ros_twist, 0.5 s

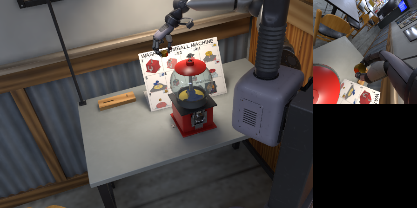R 520 -77 1140, -1 0 -100, 50 87 0, 22, tips 13 20 104, 20 55 105, 5 53 105, -9 36 47. Base. Camera -234 697 1715, 58 -53 -61, -73 -67 -11

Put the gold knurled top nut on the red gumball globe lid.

twist: {linear: {x: -0.045, y: -0.032, z: 0.005}, angular: {x: 0.00, y: 0.00, z: 0.58}}
gripper: {position: 0.007}
thumb: {thumb_x: 0.000, thumb_y: 0.000, thumb_z: 0.000}
index: {index_x: 0.000, index_y: 0.000, index_z: 0.000}
middle: {middle_x: 0.000, middle_y: 0.000, middle_z: 0.000}
ring: {ring_x: 0.000, ring_y: 0.000, ring_z: 0.000}
cmd_vel: {linear: {x: 0.000, y: 0.000}, angular: {z: 0.000}}
